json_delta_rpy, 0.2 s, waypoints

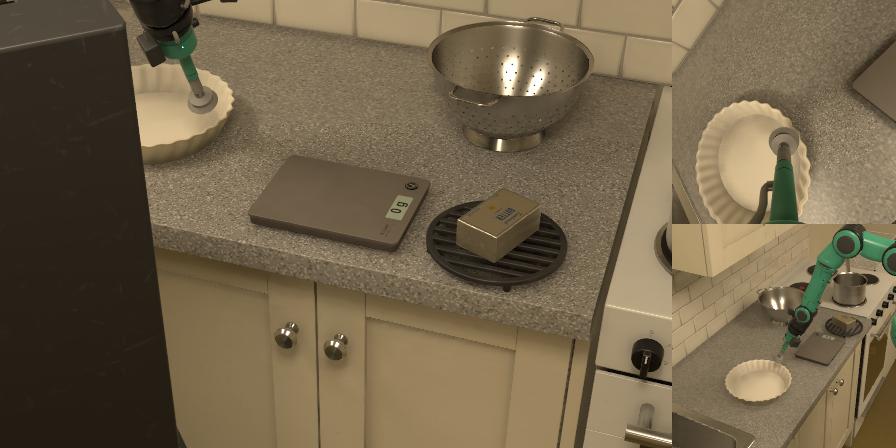R 456 -357 81, 32 -30 -90, -95 -10 -31, 40. Camera -917 58 857, 75 -34 -57, -42 -91 -1

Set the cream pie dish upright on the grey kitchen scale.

{"arm": {"position": {"x": 40.2, "y": 35.8, "z": -3.0}, "rotation": {"roll": 0.5, "pitch": 0.7, "yaw": 5.5}}}
